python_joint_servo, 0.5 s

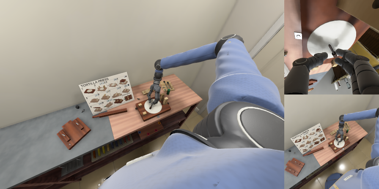R joints 92 63 -121 101 -63 33 -63, 553 -400 961, -40 47 -79, -92 -23 33, 22, tips 0 -23 177, 15 22 178, -15 21 178. Torso joints 888. Base. Head -30 49. Camera 126 -49 1700, 57 -32 -76, -50 -87 0
arm.servo_j([1.598, 1.105, -2.119, 1.760, -1.106, 0.572, -1.098])
arm.gripper.move(0.022)
arm.move_thumb(0.000, -0.023, 0.177)
arm.move_index(0.015, 0.022, 0.178)
arm.move_middle(-0.015, 0.021, 0.178)
torso.move(0.888)
base.move(0.000, 0.000, 0.000)
head.move(-0.520, 0.850)

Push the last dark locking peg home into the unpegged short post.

arm.servo_j([1.663, 1.133, -2.105, 2.125, -1.118, 0.010, -0.868])
arm.gripper.move(0.023)
arm.move_thumb(0.000, -0.024, 0.176)
base.move(0.000, 0.000, 0.001)
